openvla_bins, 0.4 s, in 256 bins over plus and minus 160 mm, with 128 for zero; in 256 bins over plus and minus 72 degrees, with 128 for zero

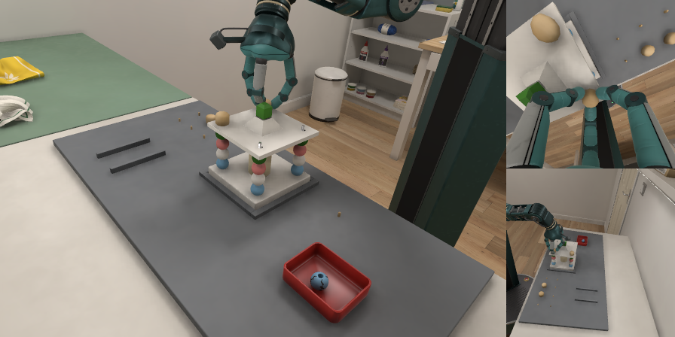R 22 -131 696, -4 83 56, 30 -53 80, 21, tips 0 -19 151, 15 9 151, -17 10 152. Base. Camera 429, 5 -83 -56

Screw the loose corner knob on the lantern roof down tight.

128 128 128 126 165 153 39 128 121 131 137 133 133 118 134 132 128 128 128
